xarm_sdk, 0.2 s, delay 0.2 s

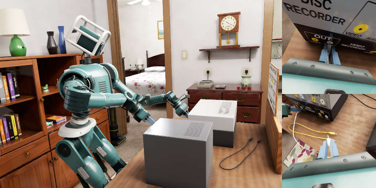R 433 -165 116, 64 30 -71, 42 -91 0, 11. L 636 135 37, 69 -19 -70, -27 -96 0, 11. Base. Camera 579 -1223 494, -19 96 -20, 98 18 -6
right.set_servo_cartesian([433.2, -164.6, 116.2, -179.9, -44.6, 25.0])
right.set_gripper_position(85)
left.set_servo_cartesian([636.4, 134.8, 36.6, 179.6, -45.8, -15.2])
left.set_gripper_position(85)
base.move(0.0, 0.0, 0.0)

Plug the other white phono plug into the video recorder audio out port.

right.set_servo_cartesian([433.4, -164.8, 116.1, -179.9, -44.6, 25.0])
right.set_gripper_position(0)
left.set_servo_cartesian([641.7, 134.4, 37.6, 179.7, -46.2, -15.2])
left.set_gripper_position(3)
base.move(0.1, 0.0, 0.0)
